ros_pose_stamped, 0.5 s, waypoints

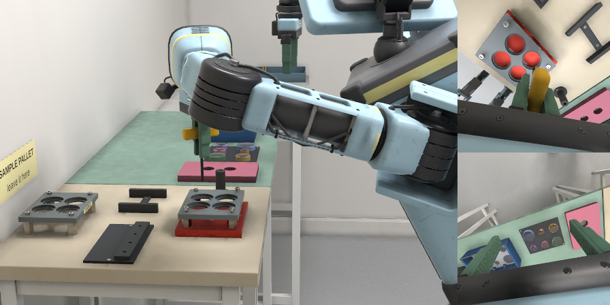R 375 -398 246, 0 0 -100, 0 100 0, 110. L 488 68 141, 0 0 -100, 63 -78 0, 15. Base. Camera 127 1398 511, 22 -94 -26, -98 -22 -2
right_pose: {position: {x: 0.3750, y: -0.3982, z: 0.2463}, orientation: {x: 0.000, y: -1.000, z: 0.000, w: 0.000}}
right_gripper: {position: 0.1100}
left_pose: {position: {x: 0.4885, y: 0.0680, z: 0.1408}, orientation: {x: 0.944, y: 0.331, z: -0.001, w: 0.001}}
left_gripper: {position: 0.0151}
base: {forward: 0.0000, left: 0.0000, turn_left: 0.000}

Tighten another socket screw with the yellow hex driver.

right_pose: {position: {x: 0.3750, y: -0.3983, z: 0.2468}, orientation: {x: 0.000, y: -1.000, z: 0.000, w: 0.000}}
left_pose: {position: {x: 0.4568, y: 0.1016, z: 0.1415}, orientation: {x: 0.622, y: 0.783, z: 0.000, w: 0.002}}
left_gripper: {position: 0.0004}
base: {forward: 0.0000, left: -0.0001, turn_left: 0.000}
